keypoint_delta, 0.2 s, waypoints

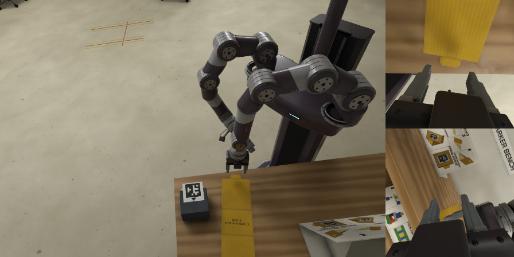R 196 963 703, 47 10 -88, -20 -96 -21, 43. L 117 1010 615, -1 100 0, -100 -1 9, 68. Base. Camera 1075, -6 75 66, 100 9 0

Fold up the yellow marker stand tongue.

R500500500 L500515500 B500500500
